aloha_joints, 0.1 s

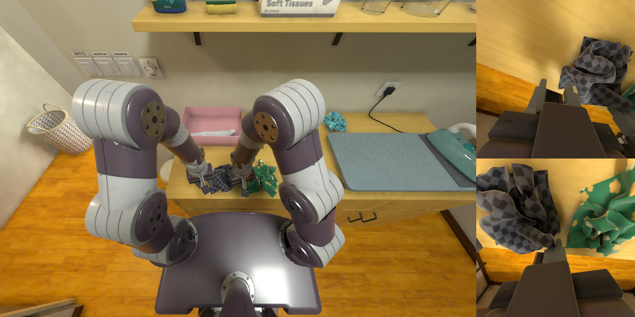R joints -37 30 -3 137 -1 15 21, 293 -13 927, 1 0 -100, 29 -96 0, 2. L joints -11 8 22 135 0 15 25, 290 145 943, 0 0 -100, 24 -97 0, 36. Torso joints 718. Base. Head 0 57. Camera 11 1 1581, 54 0 -84, 0 -100 0
[-0.192, 0.136, 0.383, 2.365, -0.005, 0.254, 0.435, 0.39, -0.649, 0.529, -0.046, 2.393, -0.012, 0.261, 0.363, 0.03, 0.718, 0.000, 0.000, 0.000, 0.001, 1.000]

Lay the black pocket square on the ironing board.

[-0.256, 0.154, 0.402, 2.362, -0.003, 0.221, 0.463, 0.39, -0.622, 0.498, -0.043, 2.422, -0.012, 0.261, 0.396, 0.05, 0.718, 0.000, 0.000, 0.000, 0.001, 1.000]
